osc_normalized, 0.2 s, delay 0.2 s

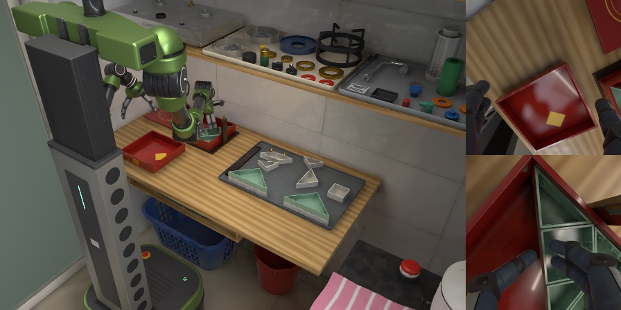R 611 16 47, -3 -26 -96, -70 -68 21, 16, tips 0 -17 146, 12 15 146, -12 16 147. L 361 256 177, 0 0 -100, 81 -58 0, 126, tips 0 75 145, 12 -74 147, -12 -74 147. Base. Camera -796 -1097 1183, 66 47 -59, 57 -82 -1

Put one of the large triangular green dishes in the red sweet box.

[-0.230, -0.114, 0.153, 0.007, 0.036, -0.008, 0.76, 0.000, 0.000, 0.000, 0.000, 0.000, 0.000, 0.000, 0.000, 0.000, 0.000, 0.000, 0.000, 0.000, 0.000, 0.000, -1.00, 0.000, 0.000, 0.000, 0.000, 0.000, 0.000, 0.000, 0.000, 0.000, 0.000, 0.000, 0.000]
